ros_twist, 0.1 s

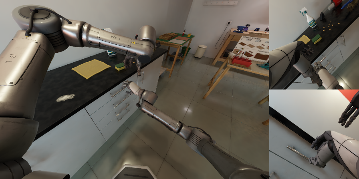R 655 126 90, 45 63 -64, 36 52 77, 36, tips 14 23 133, 26 74 135, 6 77 134, -11 76 131. L 653 49 276, 0 0 -100, -75 -67 0, 104, tips 9 9 133, 25 -111 135, 6 -111 135, -11 -111 132. Base. Head 5 43. Camera 137 5 583, 73 6 -68, 8 -100 0

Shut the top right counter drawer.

right_twist: {linear: {x: -0.016, y: -0.025, z: 0.022}, angular: {x: 0.00, y: 0.00, z: 0.00}}
right_gripper: {position: 0.051}
right_thumb: {thumb_x: -0.007, thumb_y: -0.030, thumb_z: 0.000}
right_index: {index_x: -0.005, index_y: 0.036, index_z: 0.001}
right_middle: {middle_x: -0.001, middle_y: 0.030, middle_z: 0.003}
right_ring: {ring_x: 0.000, ring_y: 0.033, ring_z: 0.005}
left_twist: {linear: {x: 0.004, y: 0.004, z: -0.003}, angular: {x: 0.00, y: 0.00, z: 0.00}}
left_gripper: {position: 0.104}
left_thumb: {thumb_x: 0.000, thumb_y: 0.000, thumb_z: 0.000}
left_index: {index_x: 0.000, index_y: 0.000, index_z: 0.000}
left_middle: {middle_x: 0.000, middle_y: 0.000, middle_z: 0.000}
left_ring: {ring_x: 0.000, ring_y: 0.000, ring_z: 0.000}
cmd_vel: {linear: {x: 0.001, y: 0.000}, angular: {z: 0.01}}
head: {pan: 0.00, tilt: 0.00}
